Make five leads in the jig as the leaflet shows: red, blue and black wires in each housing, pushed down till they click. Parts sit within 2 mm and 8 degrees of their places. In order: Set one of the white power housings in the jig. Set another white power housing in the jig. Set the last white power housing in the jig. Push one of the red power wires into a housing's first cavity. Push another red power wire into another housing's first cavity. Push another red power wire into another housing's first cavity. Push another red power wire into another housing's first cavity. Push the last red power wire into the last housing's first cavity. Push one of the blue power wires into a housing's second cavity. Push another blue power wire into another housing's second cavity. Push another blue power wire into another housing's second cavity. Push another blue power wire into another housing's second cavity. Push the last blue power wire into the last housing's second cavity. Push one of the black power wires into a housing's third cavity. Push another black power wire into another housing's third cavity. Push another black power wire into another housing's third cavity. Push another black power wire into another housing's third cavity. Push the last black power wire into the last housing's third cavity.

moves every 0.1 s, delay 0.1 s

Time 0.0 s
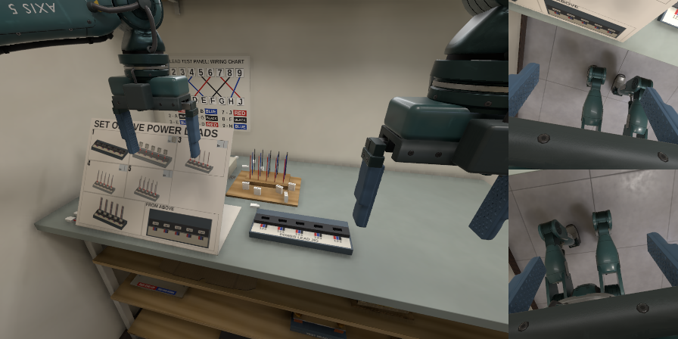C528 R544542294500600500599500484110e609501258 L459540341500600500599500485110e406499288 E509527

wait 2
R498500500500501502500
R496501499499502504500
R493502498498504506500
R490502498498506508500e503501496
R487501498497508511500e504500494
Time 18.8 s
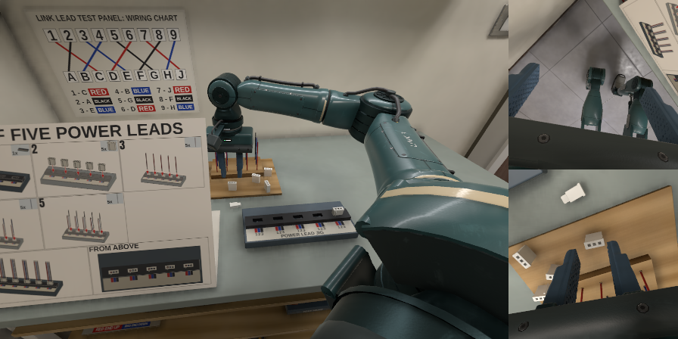C536 R485589364501600500400501505031e557540344 L384537267500600500574500568110e392496193 E457535

hold
hold
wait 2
R500507500
R499515500
R499517500
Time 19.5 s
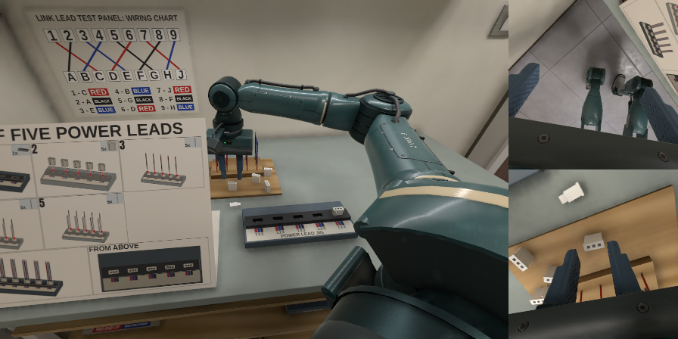C536 R485592364501600500400501505031e557541344 L384537267500600501574500568110e392496193 E457535

R500513500500500499469
R500507500
hold
hold
R500500500
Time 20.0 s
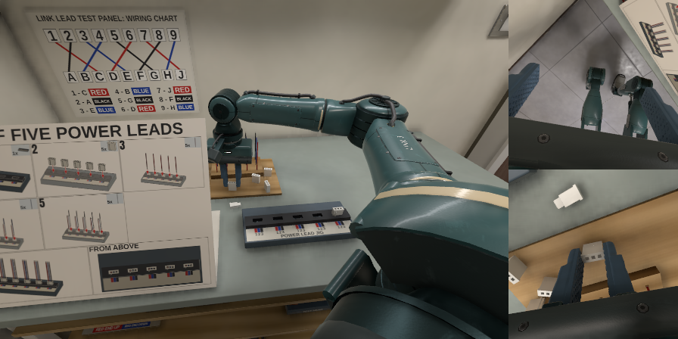C535 R485596364502600500400502505023e557542344 L384537267500600501574500568110e392496193 E457535

R501494500500501500500
R502487499500504501500
R508485496500513501500e510492497
R514487492499523500500
R518492489499529500500
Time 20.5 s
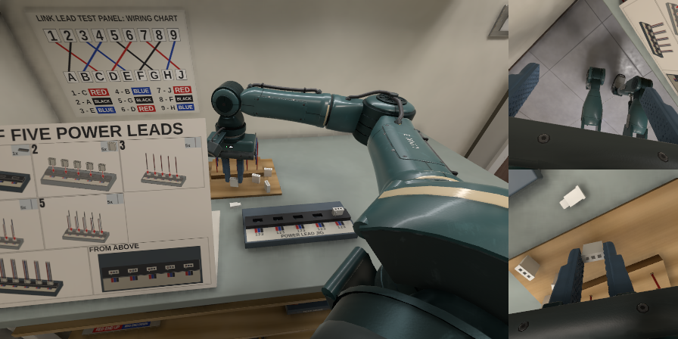C536 R489591362501600500403501524023e561540343 L384537267500600501574500568110e392496193 E457535

R520496488500533500500
R520498488500534500500
R520499488499535500500
R521499489499535500500
R521498489500535500500
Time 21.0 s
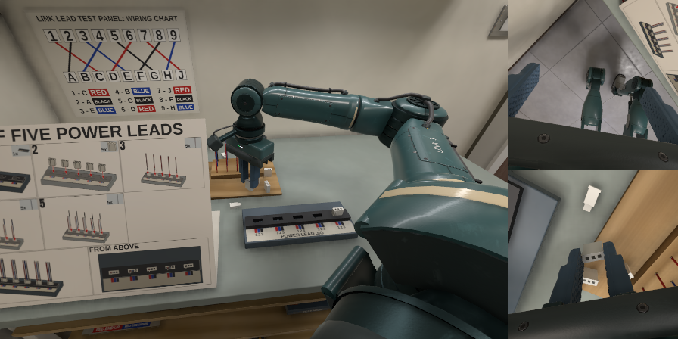C536 R500589356501600500436501577023e572541339 L384537267500600500574500568110e392496193 E457535

R521498488500535500500
R520498488499535500500
R520498488499535500500
R520498488500535500500
R521498488500534500500
